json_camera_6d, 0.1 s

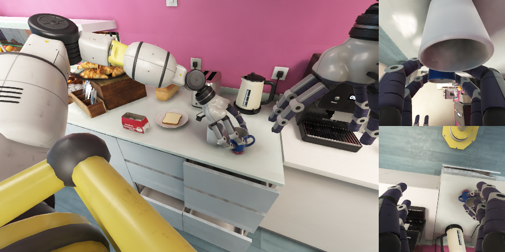R 387 0 478, 0 79 61, -98 -13 17, 202, tips 29 -117 235, 29 116 235, -29 116 235, -29 -116 235. L 233 52 752, 64 71 29, 31 -58 75, 61, tips 29 43 234, 29 -43 234, -29 -42 233, -29 42 233. Camera 1470, 0 -79 -61
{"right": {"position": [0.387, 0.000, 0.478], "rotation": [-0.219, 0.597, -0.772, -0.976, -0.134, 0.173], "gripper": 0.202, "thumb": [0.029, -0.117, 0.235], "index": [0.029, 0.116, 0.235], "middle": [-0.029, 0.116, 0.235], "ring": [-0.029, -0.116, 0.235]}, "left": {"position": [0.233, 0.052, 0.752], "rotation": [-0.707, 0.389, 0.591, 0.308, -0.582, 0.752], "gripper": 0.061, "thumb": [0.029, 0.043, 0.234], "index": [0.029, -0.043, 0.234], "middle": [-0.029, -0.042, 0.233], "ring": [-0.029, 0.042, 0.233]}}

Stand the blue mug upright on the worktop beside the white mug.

{"right": {"position": [0.387, 0.000, 0.478], "rotation": [-0.219, 0.597, -0.772, -0.976, -0.135, 0.173], "gripper": 0.202, "thumb": [0.029, -0.117, 0.235], "index": [0.029, 0.116, 0.235], "middle": [-0.029, 0.116, 0.235], "ring": [-0.029, -0.116, 0.235]}, "left": {"position": [0.232, 0.057, 0.755], "rotation": [-0.707, 0.389, 0.591, 0.307, -0.583, 0.752], "gripper": 0.046, "thumb": [0.029, 0.035, 0.232], "index": [0.029, -0.031, 0.231], "middle": [-0.029, -0.031, 0.231], "ring": [-0.029, 0.031, 0.231]}}
